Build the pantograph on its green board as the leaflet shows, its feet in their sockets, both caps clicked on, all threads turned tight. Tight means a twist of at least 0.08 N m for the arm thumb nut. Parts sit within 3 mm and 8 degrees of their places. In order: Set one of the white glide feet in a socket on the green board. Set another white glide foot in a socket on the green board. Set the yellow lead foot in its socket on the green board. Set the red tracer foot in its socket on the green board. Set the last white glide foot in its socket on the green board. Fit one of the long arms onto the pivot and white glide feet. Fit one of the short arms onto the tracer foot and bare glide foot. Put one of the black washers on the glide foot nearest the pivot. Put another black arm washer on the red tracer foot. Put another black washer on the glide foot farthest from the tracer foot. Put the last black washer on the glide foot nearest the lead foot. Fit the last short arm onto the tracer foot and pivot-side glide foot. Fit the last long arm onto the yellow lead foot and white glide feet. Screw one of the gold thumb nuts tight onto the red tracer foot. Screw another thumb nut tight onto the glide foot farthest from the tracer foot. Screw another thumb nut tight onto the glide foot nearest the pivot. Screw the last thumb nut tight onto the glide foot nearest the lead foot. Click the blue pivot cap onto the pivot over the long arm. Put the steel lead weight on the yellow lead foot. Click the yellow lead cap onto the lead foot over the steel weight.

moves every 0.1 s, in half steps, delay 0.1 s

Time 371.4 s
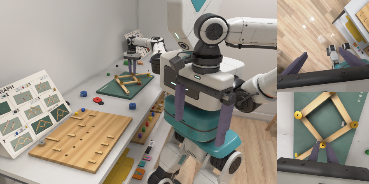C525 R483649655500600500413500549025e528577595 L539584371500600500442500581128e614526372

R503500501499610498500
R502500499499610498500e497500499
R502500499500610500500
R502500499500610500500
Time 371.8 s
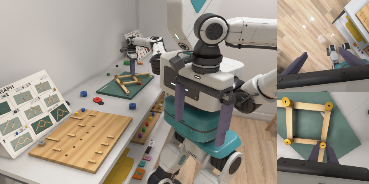C525 R483649655500600500477500597025e527576595 L539584371500600500442500581128e614526372

R502500499500608500500
R502500499499608498500
R502500499499610498500
R500500500500610500500
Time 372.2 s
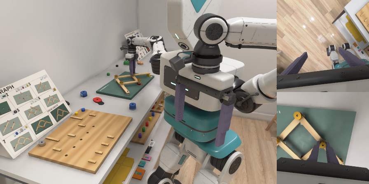C525 R483649655500600500556500583025e527575595 L539584371500600500442500581128e614526372

R500500500500610500500e500500500
R500500500500610500500
R500500500500608500500
R500500500500608500500
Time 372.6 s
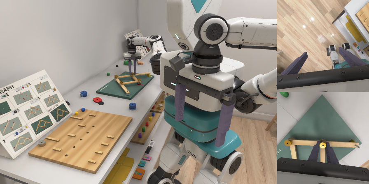C525 R483649655500600500599500514025e527574595 L539584371500600500442500581128e614526372

R500500500500610500500
R500500500500610500500
R502500499499608498500
R502500499499608498500e496496498
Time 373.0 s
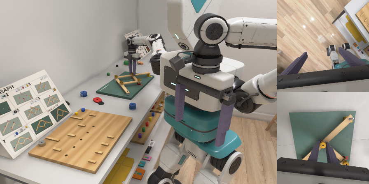C525 R483649656499600500577501436025e526571594 L539584371500600500442500581128e614526372

R502500499499610498500
R502500499500610500500
R502500499500610500500
R502500499500604500500
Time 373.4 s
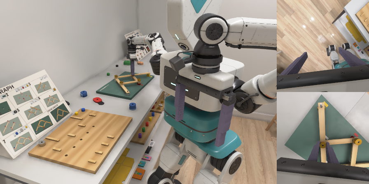C525 R483649656499600501505501400025e525569594 L539584371500600500442500581128e614526372

R500500500497582499500
R500500500497558499500
R499500498500548500500e501500502
R499500498502544499500
